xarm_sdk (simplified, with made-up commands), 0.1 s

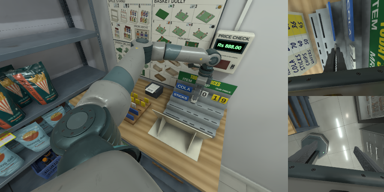R 457 -392 350, 0 0 -100, 0 -100 0, 128. L 662 348 164, 0 0 -100, 91 41 0, 5. Base. Head 57 41. Camera 101 71 639, 41 64 -65, 84 -54 0
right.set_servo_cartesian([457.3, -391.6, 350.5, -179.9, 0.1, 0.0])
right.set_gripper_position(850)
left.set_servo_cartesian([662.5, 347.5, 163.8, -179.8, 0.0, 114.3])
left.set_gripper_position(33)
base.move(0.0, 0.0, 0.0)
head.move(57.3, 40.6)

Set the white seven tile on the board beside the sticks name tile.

right.set_servo_cartesian([457.4, -391.6, 350.4, -179.9, 0.1, 0.0])
left.set_servo_cartesian([663.2, 347.7, 159.4, -179.8, 0.0, 114.3])
left.set_gripper_position(0)
base.move(0.0, -0.1, 0.0)
